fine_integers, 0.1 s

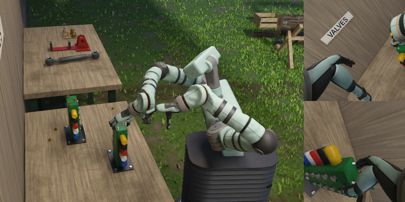R 567 108 212, 13 -45 -88, 97 26 1, 54, tips 12 5 104, 20 72 105, 5 72 105. L 421 364 399, 33 0 -94, -94 0 -33, 81, tips 13 11 103, 20 -88 105, 5 -90 105. Base. Camera 519 1482 1157, -6 -86 -51, -100 4 4
56694,10836,21153,16612,21589,-4018,5439,1213,462,10433,2038,7152,10540,528,7170,10544,42093,36358,39913,-20358,20402,-3412,8060,1282,1071,10319,1991,-8774,10479,513,-8969,10540,0,0,0

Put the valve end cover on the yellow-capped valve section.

56657,10813,21123,16613,21601,-4039,5916,1209,229,10431,2039,7518,10540,527,7535,10540,42098,36331,39943,-20351,20402,-3391,8060,1313,1079,10322,2038,-8937,10390,508,-8988,10537,7,-12,-2
